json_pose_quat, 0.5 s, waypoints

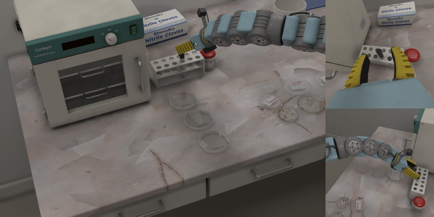R 742 385 154, 74 30 -61, 38 -93 0, 60. Base. Camera -634 901 1135, 73 -22 -65, -34 -94 -7
{"arm": {"position": [0.742, 0.385, 0.154], "rotation": [0.083, -0.880, -0.172, -0.436], "gripper": 0.060}, "base": [0.000, 0.000, 0.000]}

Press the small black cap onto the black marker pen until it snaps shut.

{"arm": {"position": [0.696, 0.368, 0.198], "gripper": 0.066}}
